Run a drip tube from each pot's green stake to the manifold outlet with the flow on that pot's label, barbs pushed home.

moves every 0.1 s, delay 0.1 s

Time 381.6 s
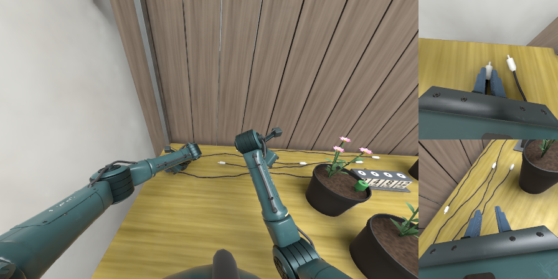C536 R561601353557571541559500419030e551606273 L446638372432571520528500596012e438578305

L503489498500499498500
R502501500500501500500 L505483497500497494500
R504501499 L506480495501496491500
R505502499501502500500 L507481494501494487500
R505503499501502501500 L508484492501492484500
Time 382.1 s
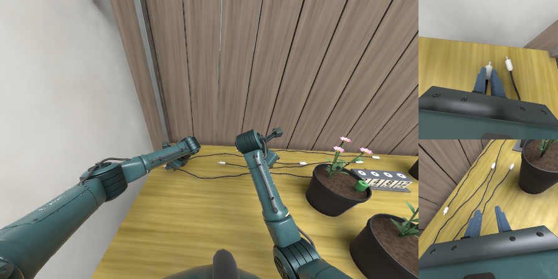C536 R562602352558571541557500418030e552606273 L448630370441579517522495597012e431575305

R506503499501502501500 L509485491501492483500
R506502499501502500500 L509485491501492483500
R506502499501503500500 L509483491501491483500
R506503499501503501500 L509483491500491483500
R506503498501503501500 L509482491500492483500
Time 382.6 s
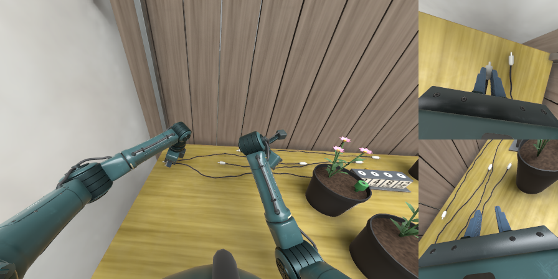C536 R565603352559571539553503415030e553607272 L453621366466593512503489599012e422575303

R506503498501502500500 L509480491500492483500
R506502499501502500500 L509478490501491483500
R506502499500503500500 L510478490500491483500e485500494
R506502498500504500500 L510477489500491483500e484496495
R506503498500503500500 L509474490500491483500e482494494
